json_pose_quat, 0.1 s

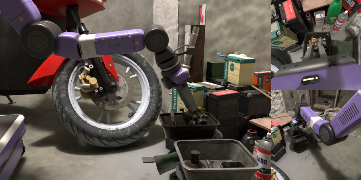R 977 -27 271, 49 8 -87, 17 -99 0, 23. Camera 653 -882 543, 15 96 -23, 99 -16 -1
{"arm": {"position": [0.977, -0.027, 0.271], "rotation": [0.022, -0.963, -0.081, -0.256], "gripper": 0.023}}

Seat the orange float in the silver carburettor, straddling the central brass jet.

{"arm": {"position": [0.977, -0.027, 0.268], "rotation": [0.022, -0.963, -0.082, -0.256], "gripper": 0.000}}
